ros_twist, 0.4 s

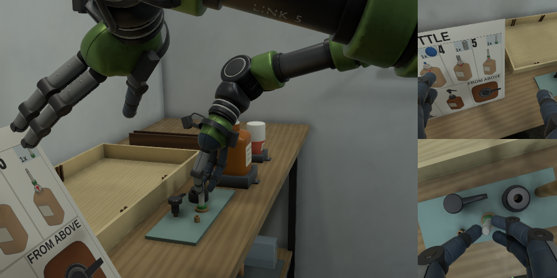R 563 -247 848, 26 -1 -97, -22 -97 -5, 11, tips 0 -15 146, 12 13 147, -12 13 147. L 593 144 1076, 62 -23 -75, -38 -93 -3, 126, tips 0 75 145, 12 -74 147, -12 -74 147. Base. Camera 313 616 1188, 25 -93 -26, -97 -26 -3

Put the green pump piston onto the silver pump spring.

right_twist: {linear: {x: 0.000, y: 0.000, z: 0.000}, angular: {x: 0.00, y: 0.00, z: 0.00}}
right_gripper: {position: 0.000}
right_thumb: {thumb_x: 0.000, thumb_y: 0.003, thumb_z: -0.002}
right_index: {index_x: 0.000, index_y: -0.008, index_z: -0.001}
right_middle: {middle_x: 0.000, middle_y: -0.019, middle_z: 0.001}
left_twist: {linear: {x: 0.000, y: 0.000, z: 0.000}, angular: {x: 0.00, y: 0.00, z: 0.00}}
left_gripper: {position: 0.126}
left_thumb: {thumb_x: 0.000, thumb_y: 0.000, thumb_z: 0.000}
left_index: {index_x: 0.000, index_y: 0.000, index_z: 0.000}
left_middle: {middle_x: 0.000, middle_y: 0.000, middle_z: 0.000}
cmd_vel: {linear: {x: 0.000, y: 0.000}, angular: {z: 0.000}}
